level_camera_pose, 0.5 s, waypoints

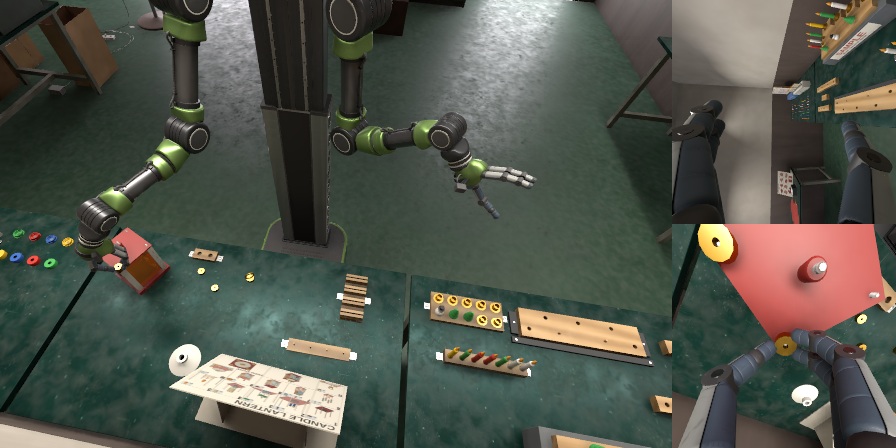R -673 992 530, 5 100 3, 85 -5 52, 15, tips 0 -17 146, 12 16 147, -12 16 147. L 461 665 562, 77 14 -62, -11 99 9, 126, tips 0 75 145, 12 -74 147, -12 -74 147. Base. Camera 1176, 2 81 58, 100 -3 0
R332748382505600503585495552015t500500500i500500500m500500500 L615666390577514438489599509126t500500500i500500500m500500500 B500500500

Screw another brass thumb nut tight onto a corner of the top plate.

R332748382505600500599495510000t500527485i500476489m500479490 L615666390576515437489599510126
